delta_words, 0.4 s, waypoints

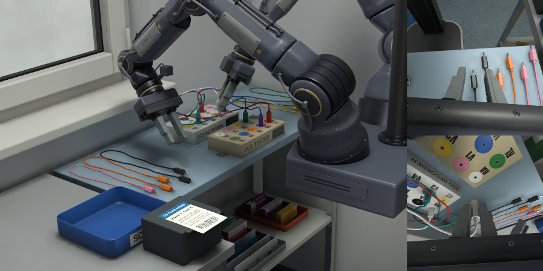R 29 576 1712, -46 88 -12, 25 -1 -97, 13. L -89 613 1554, 45 75 -49, -75 0 -67, 28. Base. Camera 707, -1 36 93, 100 3 0

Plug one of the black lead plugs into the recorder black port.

R down 45 near 4 tipnear 1 ccw 1 tipleft 5 close 13 L left 3 down 47 near 3 tipnear 4 ccw 1 tipright 4 B500500500
